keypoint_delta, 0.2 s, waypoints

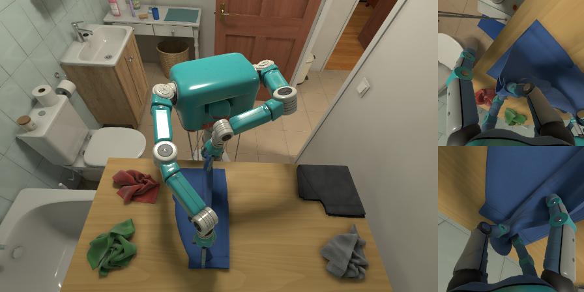R -17 960 158, -1 98 -21, 100 0 -4, 0, tips 0 -11 120, 75 0 122, 0 2 123, -75 0 122. L -10 865 529, -26 96 0, 96 26 -2, 0, tips 0 -1 120, 75 0 122, 0 -14 121, -75 0 122. Base. Camera 1881, 4 82 57, 100 -4 0

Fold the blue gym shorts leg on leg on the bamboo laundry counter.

R532472504500498490500498490t500530474i500500500m500460446r500500500 L541467502490498499491497499t500474473i500500500m500540459r501500500 B501500500
